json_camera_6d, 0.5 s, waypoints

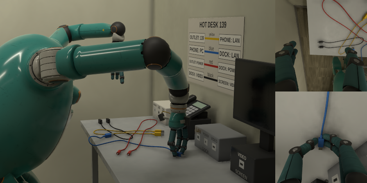R 143 217 1454, -2 99 15, 57 -12 81, 12, tips 0 -16 146, 12 12 147, -12 15 147. L -93 -62 1919, 0 99 17, 28 16 -95, 126, tips 0 75 145, 12 -74 147, -12 -74 147. Base. Camera 471, 0 -99 -17
{"right": {"position": [0.143, 0.217, 1.454], "rotation": [-0.823, -0.100, 0.559, 0.568, -0.118, 0.815], "gripper": 0.012, "thumb": [0.000, -0.016, 0.146], "index": [0.012, 0.012, 0.147], "middle": [-0.012, 0.015, 0.147]}, "left": {"position": [-0.093, -0.062, 1.919], "rotation": [0.959, -0.050, 0.278, 0.282, 0.163, -0.945], "gripper": 0.126, "thumb": [0.000, 0.075, 0.145], "index": [0.012, -0.074, 0.147], "middle": [-0.012, -0.074, 0.147]}, "base": [0.000, 0.000, 0.000]}

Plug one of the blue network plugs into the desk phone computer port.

{"right": {"position": [0.143, 0.212, 1.452], "rotation": [-0.823, -0.100, 0.559, 0.567, -0.111, 0.816], "gripper": 0.000, "thumb": [0.000, 0.008, 0.134], "index": [0.012, -0.006, 0.138], "middle": [-0.012, -0.004, 0.138]}, "left": {"position": [-0.092, -0.062, 1.918], "rotation": [0.959, -0.045, 0.279, 0.282, 0.159, -0.946], "gripper": 0.126, "thumb": [0.000, 0.075, 0.145], "index": [0.012, -0.074, 0.147], "middle": [-0.012, -0.074, 0.147]}, "base": [0.000, 0.000, 0.000]}
